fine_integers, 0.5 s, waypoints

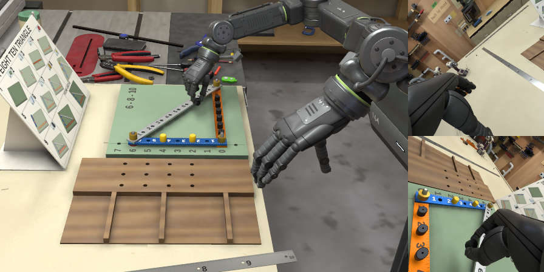R 472 -433 93, 0 0 -100, 81 58 0, 6, tips 13 26 104, 13 50 105, 5 38 52, -8 35 47, -18 35 43. L 471 318 394, 0 0 -100, -100 0 0, 81, tips 13 10 103, 18 -89 104, 3 -90 105, -11 -90 102, -24 -88 86. Base. Camera 710 879 829, -16 -82 -54, -98 17 3
47179,-43282,9250,14339,27932,47,582,1275,2565,10426,1319,5009,10545,536,3804,5227,-849,3512,4700,-1835,3513,4275,47069,31823,39366,22196,-22193,-2,8060,1263,1037,10329,1774,-8906,10425,335,-8955,10524,-1055,-9011,10210,-2367,-8788,8574,0,0,0

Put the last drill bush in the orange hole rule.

40086,-54773,8683,12577,28775,-33,0,1370,3728,10113,1513,3816,10140,534,3805,5216,-786,3355,4847,-1789,3466,4301,47082,31842,39356,22196,-22191,7,8060,1263,1037,10329,1774,-8906,10425,335,-8955,10524,-1055,-9011,10210,-2367,-8788,8574,15,-13,-2
